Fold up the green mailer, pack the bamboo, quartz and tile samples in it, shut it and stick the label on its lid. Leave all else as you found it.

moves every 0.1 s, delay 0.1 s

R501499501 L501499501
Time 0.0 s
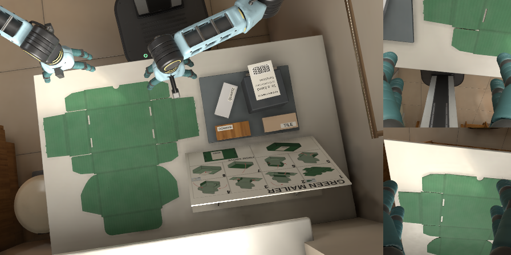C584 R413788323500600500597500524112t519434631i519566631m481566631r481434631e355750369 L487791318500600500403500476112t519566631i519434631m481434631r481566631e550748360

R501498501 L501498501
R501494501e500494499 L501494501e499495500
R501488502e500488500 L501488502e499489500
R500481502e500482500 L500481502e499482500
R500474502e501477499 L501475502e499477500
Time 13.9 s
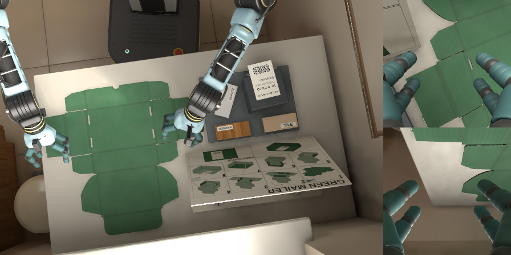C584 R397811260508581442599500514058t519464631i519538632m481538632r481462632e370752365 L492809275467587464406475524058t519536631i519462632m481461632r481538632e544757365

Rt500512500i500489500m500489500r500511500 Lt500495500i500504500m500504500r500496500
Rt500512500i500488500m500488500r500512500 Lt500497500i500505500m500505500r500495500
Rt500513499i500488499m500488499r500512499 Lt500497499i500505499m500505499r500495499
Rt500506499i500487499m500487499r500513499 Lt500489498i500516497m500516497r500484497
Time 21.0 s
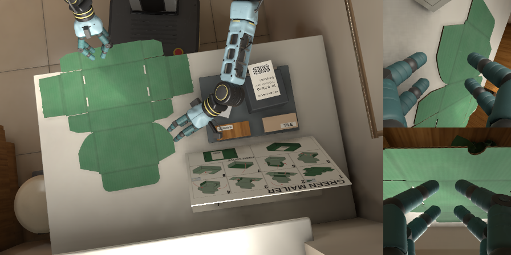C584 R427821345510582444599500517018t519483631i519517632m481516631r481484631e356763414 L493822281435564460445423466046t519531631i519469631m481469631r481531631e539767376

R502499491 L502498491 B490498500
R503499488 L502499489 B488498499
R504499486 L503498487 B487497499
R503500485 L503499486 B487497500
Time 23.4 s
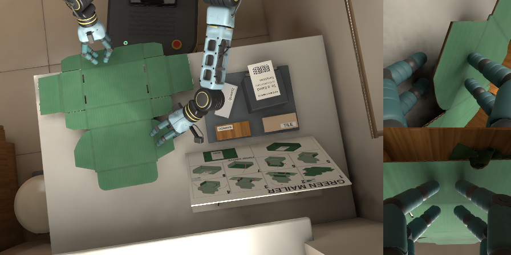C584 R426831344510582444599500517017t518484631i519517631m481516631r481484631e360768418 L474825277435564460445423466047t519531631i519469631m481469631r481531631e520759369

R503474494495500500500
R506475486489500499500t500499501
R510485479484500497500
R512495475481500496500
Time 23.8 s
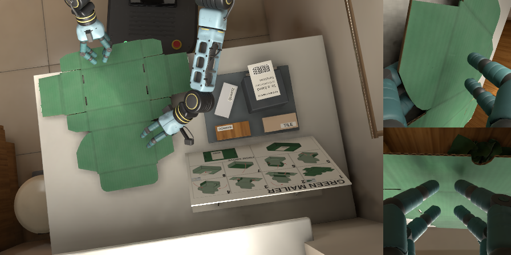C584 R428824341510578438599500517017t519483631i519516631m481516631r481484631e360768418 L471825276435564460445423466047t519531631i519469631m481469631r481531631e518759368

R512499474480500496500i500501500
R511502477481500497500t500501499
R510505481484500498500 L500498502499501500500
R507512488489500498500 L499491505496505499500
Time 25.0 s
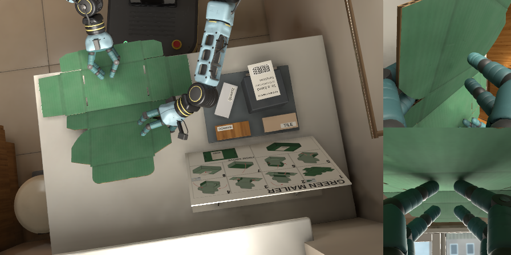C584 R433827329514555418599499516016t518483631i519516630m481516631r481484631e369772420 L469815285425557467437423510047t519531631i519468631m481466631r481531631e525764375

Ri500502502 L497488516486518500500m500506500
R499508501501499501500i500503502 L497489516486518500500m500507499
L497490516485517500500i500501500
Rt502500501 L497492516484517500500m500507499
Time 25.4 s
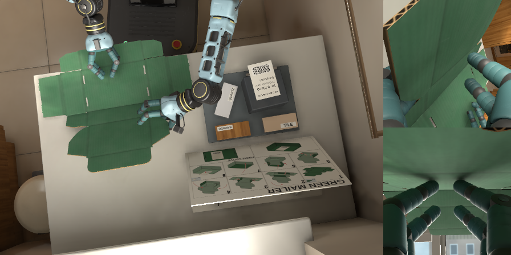C584 R433827329514555418599499517016t518483631i519515631m481516631r481484631e369772420 L469812289419553473441427534047t519531631i519468631m481467632r481531631e527765377

Rt502500500i500504502 L498494517484517500500
L498494517484517500500m500507499
Ri500505502 L498495518484516500500
L497496519484516500500
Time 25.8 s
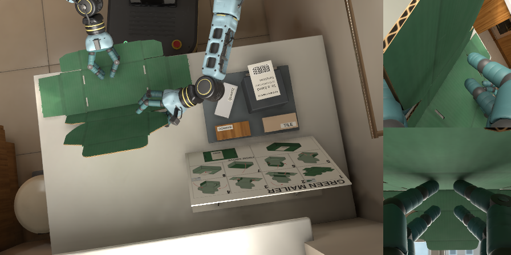C584 R433827329514555418599500517016t518483631i519515631m481516631r481484631e368772420 L468809295415548479450436558047t519531631i519468631m481468631r481531631e529766380

Ri500506502 L498497519483515499500
Rt502501500 L498498520482514499500e510504512
L498499521481512499500
Ri500506502 L499500522480511499500m500507499
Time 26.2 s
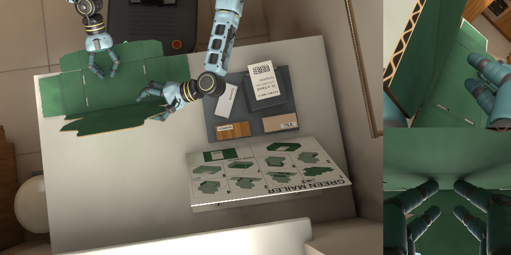C584 R433827329515555418598500517016t518483631i519515631m481516631r481484631e368772420 L467808302412545484461452578046t519531631i519469631m481468631r481531631e532768384

Ri500507502 L498500522480510500500
L499501522480510500500
L499502522480510499500m500506498
Ri500507502 L499504522480510498500
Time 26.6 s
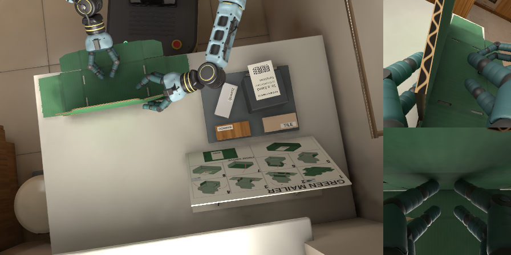C584 R433827329515555418598500517016t518484631i519516631m481516631r481484631e368772420 L467808309411542484471473592046t519531631i519469631m481469631r481531631e535770391

L498506522480510497500
L499507522480510497500m500505499
Rt503499500 L499509522480510497500
L499510522480510497500m500504500
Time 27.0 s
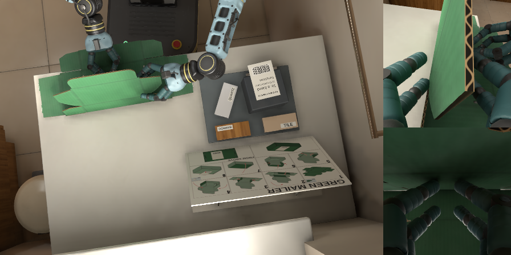C584 R433827329515555418598500517016t518484631i519516631m481516631r481484631e368772420 L467810317410541484482498598046t519531631i519469631m481470630r481531631e537772398

Ri500507503 L499511521480510497500
Ri500508503 L499513520480510497500m500504500
L500514518480509497500m500504500
L500511514483508497500
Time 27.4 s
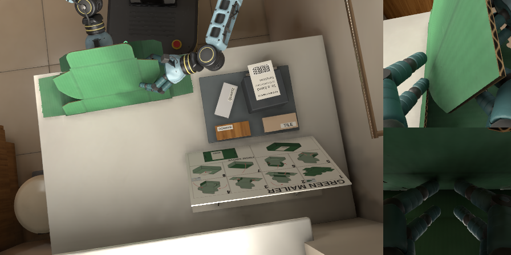C584 R433827329515555418598500518016t519483631i519516631m481516631r481484631e368772419 L466814324410541485494523597046t519531631i519469631m481469631r481531631e538773404

L500507508489505498500
Ri500509503 L500500499500500500500
L500494492511495502500m500504499
L500489485518492503500
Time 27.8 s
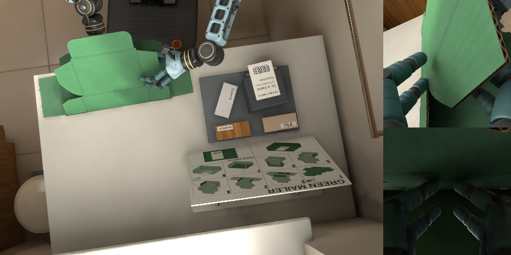C584 R433827329515555418598500518016t519483631i519516631m481516631r481484631e368772419 L466815326410540484497531595046t519531631i519469631m481470631r481531631e538773404

L500488482521491503500
Rt503499501 L500488480521491503500
Ri500510503 L500489479521490503500m500502500
L501490478521490504500m500501500
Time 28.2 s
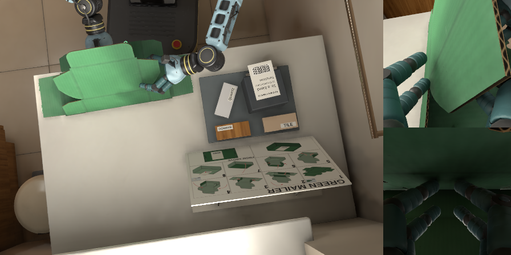C584 R433827329515555418598500518016t519484631i519516631m481516631r481484631e368772419 L467812320410541485488509599046t519531631i519469631m481471631r481531631e537772399

L501491478521490504500
L501493478521490503500
L500495479521490502500m500500501
Rt502498501i500510503 L500496479521490502500
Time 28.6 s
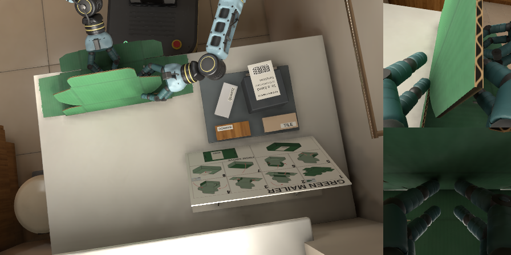C584 R433827329514555418598500518016t519484631i519516631m481516631r481484631e368772419 L467809313410541485476484596046t519531631i519469631m481470631r481531631e535771392

L500497479521490501500
L500498478521490501500m500500499
Rt502497500 L500499478520489500500m500500499
L501501479520489500500
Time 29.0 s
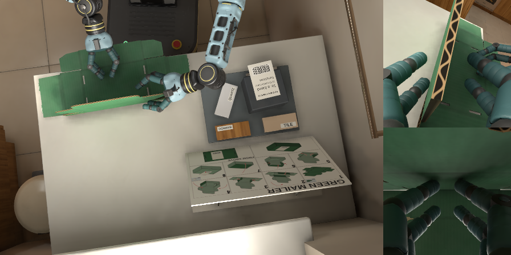C584 R433827329514555418598500517016t519484631i519516631m481516631r481484631e368772420 L467808304411544485465457583046t519531631i519469631m481469631r481531631e532768385

L504502481518489499500
Ri500511503 L517502487514492496500
L530502494508497492500
L537503500501502487500
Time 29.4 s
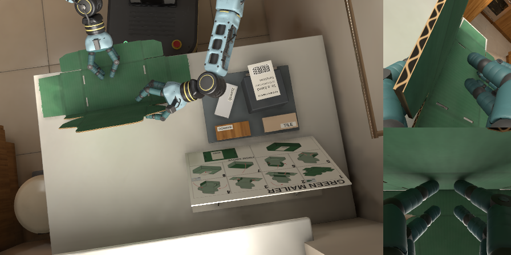C584 R433827329515555418598500518016t519483631i519516631m481516631r481484631e368772420 L470808299414548484456445571046t519531631i519469631m481469631r481531631e533766381

Ri500512503 L535504504496506483500
L530504506493508481500
Rt502498501 L525503506492509481500
L516502504495506487500
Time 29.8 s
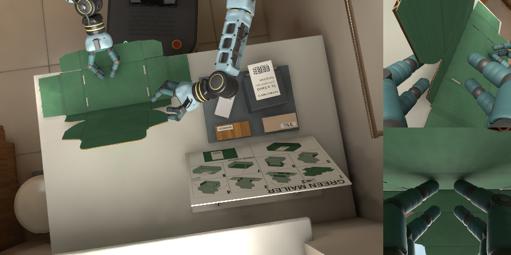C584 R433827329515555418598500518016t519483631i519516631m481516631r481484631e368772420 L482810301424563487451457576046t519531631i519469631m481469631r481531631e540763382

Ri500513503 L508501502
L502501500500501498500
hold
hold
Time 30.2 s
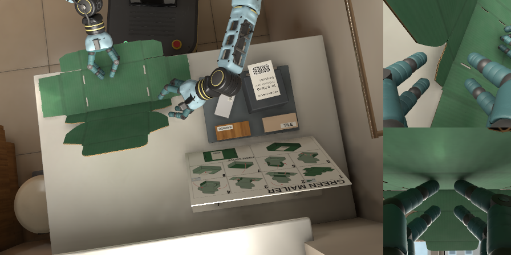C584 R433827329515555418598500517016t519484631i519516631m481516631r481484631e368772420 L486810302429569488451464579046t519531631i519469631m481469631r481531631e542763382

Ri500513503
hold
Rt502497502
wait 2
Ri500513503
Rt502496501 L500501500
hold
Rt502495501
L502504501499503496500
L505511504499507490500
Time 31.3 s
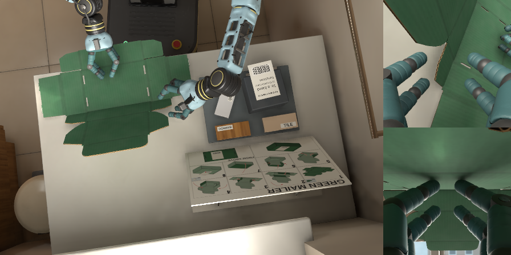C584 R433827329514555418599500517016t519484631i519516631m481516631r481484631e368772420 L485811302429569488451464579046t519531631i519469631m481469631r481531631e542763382

Ri500514503 L509517506498511485500
L511520508498512482500
L512521508498513481500
Rt502495501 L512521508498513480500e502492491
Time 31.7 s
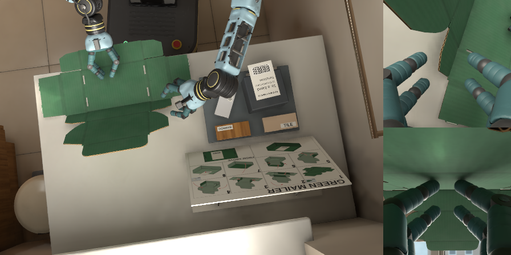C584 R433827329514555418598500517016t519484631i519516631m481516631r481484631e368772420 L489817304441580494456474586046t519531631i519469631m481469631r481531631e542761379

L510521508498513481500
L507520508498513481500
L497517506499511485500
Ri500515503 L483512502499507490500
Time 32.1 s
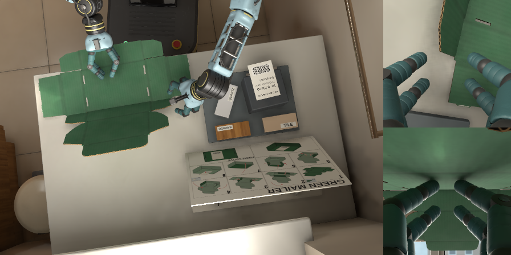C584 R433827329514555418598500517016t519483631i519516631m481516631r481484631e368772420 L492825307462592500467486593046t519531631i519469631m481469631r481531631e541759376

Rt502495501 L476504505499504495500
L476494513499505497500
L480488523497508496500
L481485528495512495500
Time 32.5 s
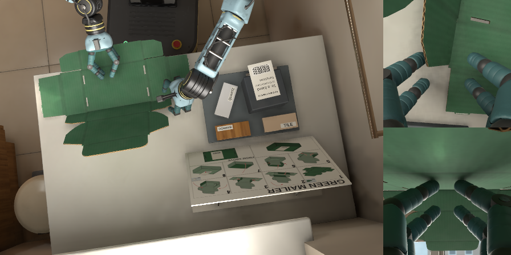C584 R433827329515555418598500517017t519483631i519516631m481516631r481484631e368772420 L485824311467594501472489595047t519531631i519469631m481469631r481531631e539760376

Rt502495502 L477488528492515493500
Ri500516503 L471493523489516492500
L466498516490514492500
L461502507494509492500
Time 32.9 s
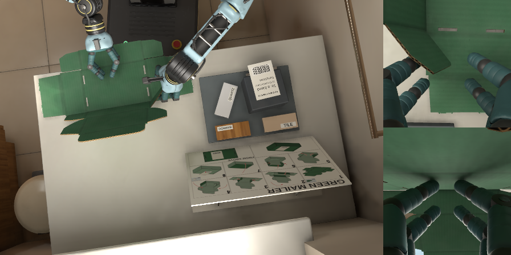C584 R433827329514555418598500517018t519483631i519517631m481516631r481484631e368772420 L478821319475597496487501599047t519531631i519468631m481469631r481531631e540761379

L460505497499502491500
L461508488503496491500
Ri500514503 L467511482505493492500
Rt502494502 L474515478505493494500
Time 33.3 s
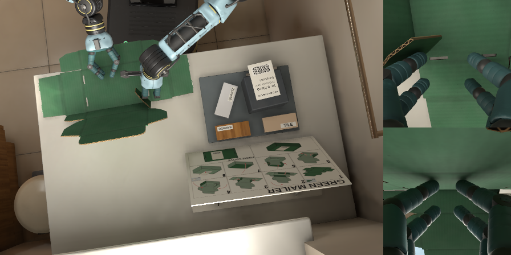C584 R433827329514555418599500517018t519484631i519518631m481516631r481484631e368772420 L465823318485599495489503599046t519531631i519469631m481469631r481531631e525761372

L484514480503495496500
L492509488
R499508500505501501500i500513504 L502501499499500500500
R500508498512501502500 L511492511497503503500i500497500
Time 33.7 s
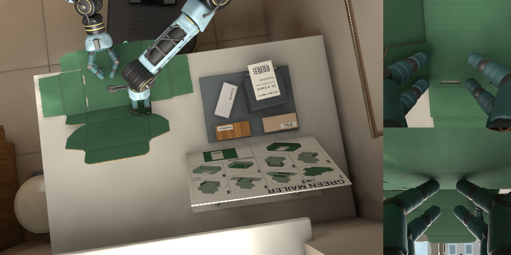C584 R433827329514555418598500517018t519484631i519518631m481516631r481484631e368772419 L459827312490599499484500599044t519531631i519471631m481469631r481531631e516759369

R500508497519501503500i500512504 L520487518496505505500
R500509496523501504500i500512503 L526486519496506506500i500497500
R500510496524501505500 L530487516497505507500
R500510497524500505500i500512502 L532489512497505507500e545499518
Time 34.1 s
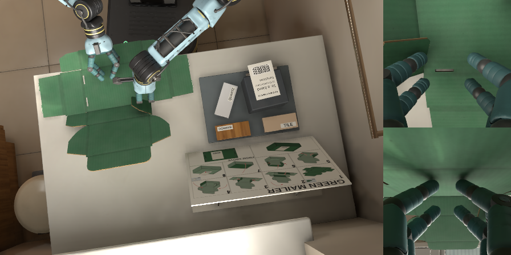C584 R433827328512571431599500516019t519483632i519518632m481516631r481484631e368772411 L466823317484599494489504599047t519531631i519469631m481469631r481531631e530762375

R500510499520500504500t502494501i500511502 L531483511498503507500i500500501
R500510501513500502500 L527473514i500501500
R499510503t502495501 L518471520497500501500i500501500
L508479525491498496500
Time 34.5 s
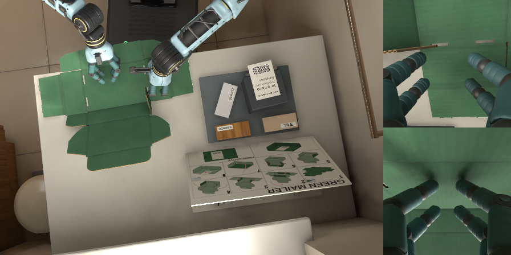C584 R434827327509584447599500516019t519482631i519517631m481516631r481484631e370771405 L476816321477597492492507599047t519531631i519468631m481469631r481531631e544760380

Ri500511503 L499491528485497493500
L495497529482496492500
Rt502496501 L494499528481496491500
Ri500510503 L494500528480497491500
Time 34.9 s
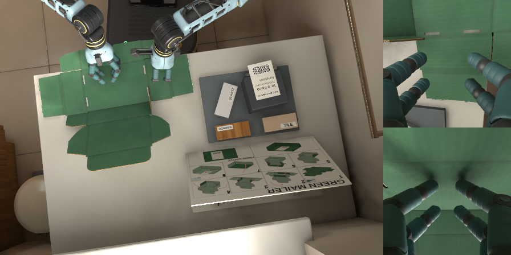C584 R434827327509584447599500516019t519482631i519518631m481516631r481484631e370771405 L476812331486595471489527596047t519531631i519469631m481469631r481531631e548762387

L492501528480497491500
L489503529479497492500
L483506531479496492500
Rt502497502 L477511533479495493500
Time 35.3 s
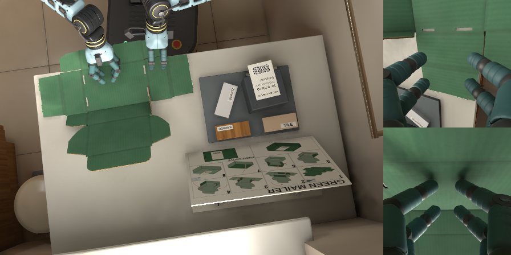C584 R434827327509584447599500516019t519482631i519517631m481516631r481484631e370771405 L473813341497586449490551586047t519531631i519469631m481469631r481531631e547766394

L469515535479495493500e466522517
L463519537479494493500e457522517
Rt502497501i500509502 L460522536479495493500e450521517
L459525535479495494500e445519519
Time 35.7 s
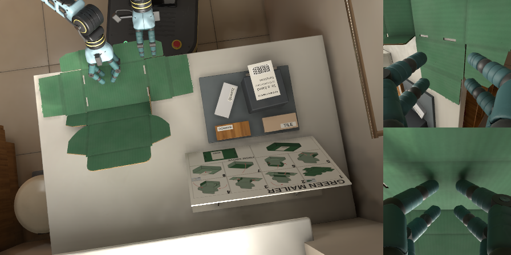C584 R433827327509584447599500516019t519483631i519518632m481516631r481484631e370771405 L462819352508571430490571570047t519531631i519469631m481469631r481531631e533774400

L461530528479496495500e444514517
Rt502497501i500508502 L465537516478498496500
L474534506482500497500
L485523501489501498500
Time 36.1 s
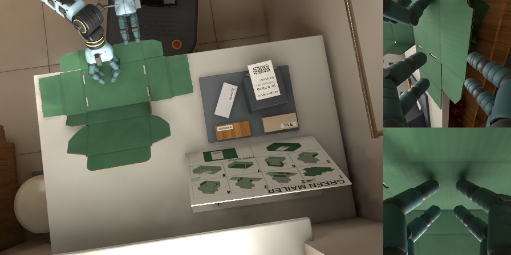C584 R433827327509584447599500516019t519483631i519518632m481516631r481484631e370771405 L450830359514550414492587549047t519531631i519469631m481469631r481531631e514778405

Ri500507502
hold
Ri500506502
hold
